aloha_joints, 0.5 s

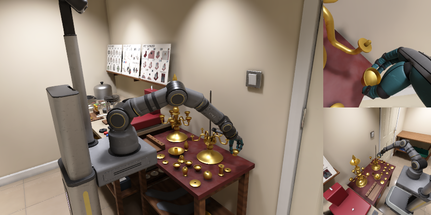R joints 39 62 22 75 -4 12 -28, 610 -188 103, 0 1 -100, 100 -3 0, 36, tips 12 13 105, 20 62 105, 5 62 105. Torso joints 583. Base. Camera -271 -860 704, 51 80 -31, 83 -55 -6
[0.680, 1.088, 0.392, 1.312, -0.070, 0.209, -0.495, 0.45, 0.012, 0.013, 0.105, 0.020, 0.062, 0.105, 0.005, 0.062, 0.105, 0.583, 0.000, 0.000, 0.000]

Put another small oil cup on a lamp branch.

[0.362, 0.721, 0.100, 1.514, 0.025, 0.287, -0.074, 0.26, 0.013, 0.028, 0.102, 0.019, 0.056, 0.104, 0.005, 0.055, 0.103, 0.583, 0.000, 0.000, 0.000]
